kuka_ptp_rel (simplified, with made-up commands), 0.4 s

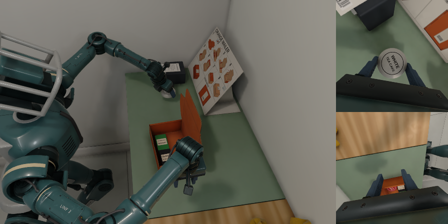R joints 110 47 -95 84 -73 97 -53, 510 -260 182, 1 11 -99, -100 -2 -1, 50. L joints 110 49 -119 93 77 -72 82, 568 336 63, 35 25 -90, 59 -81 0, 74. Torso joints 256. Base. Camera 360 -712 991, 14 69 -71, 98 -19 1

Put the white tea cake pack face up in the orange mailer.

L: PTP_REL {A1 5.83, A2 -2.04, A3 2.62, A4 9.65, A5 3.50, A6 -4.81, A7 1.89}
L: GRIP(70.5)
